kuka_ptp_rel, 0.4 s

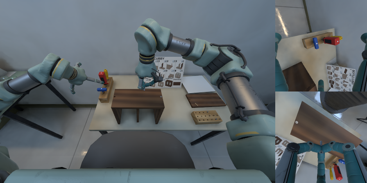R joints 93 18 -75 104 -131 132 128, 441 -35 344, -1 0 -100, -2 100 0, 2, tips 0 -8 131, 8 5 131, -8 5 131. L joints 71 61 -62 127 -163 112 45, 528 320 310, 60 10 -79, 72 35 59, 142, tips 0 101 134, 88 -51 134, -87 -51 134. Torso joints 399. Base. Head 0 49. Camera 104 2 691, 66 0 -76, 0 -100 0

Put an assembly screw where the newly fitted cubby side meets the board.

R: PTP_REL {A1 0.37, A2 -10.09, A3 -1.33, A4 -8.87, A5 -1.41, A6 -1.39, A7 2.32}
R: GRIP(15.2)
L: PTP_REL {A1 0.05, A2 -0.04, A3 -0.04, A4 0.03, A5 -0.05, A6 0.08, A7 0.01}
